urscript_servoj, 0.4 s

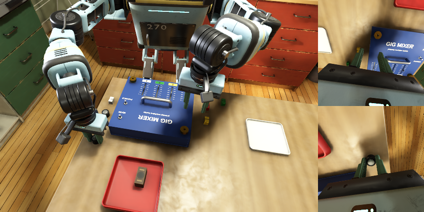R joints 124 20 -100 48 -81 85 36, 680 -225 846, -2 1 -100, -15 -99 -1, 26. L joints 127 12 -77 59 88 -105 -146, 625 93 975, -2 0 -100, -24 -97 0, 42. Torso joints 338. Base. Camera 1014 -5 1420, -65 -2 -76, -5 100 2
servoj([2.1679, 0.3541, -1.7511, 0.8354, -1.4112, 1.4889, 0.6211]) # right
rq_move(195) # right
servoj([2.2140, 0.2073, -1.3409, 1.0319, 1.5309, -1.8382, -2.5492]) # left
rq_move(157) # left
set_torso([0.338])
set_base([0.000, 0.000, 0.0000])

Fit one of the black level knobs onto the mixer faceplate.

servoj([2.2666, 0.3529, -1.7652, 0.8556, -1.3654, 1.5663, 0.6390]) # right
rq_move(254) # right
servoj([2.2121, 0.2082, -1.3414, 1.0332, 1.5306, -1.8369, -2.5489]) # left
set_torso([0.339])
set_base([0.000, 0.000, -0.0002])
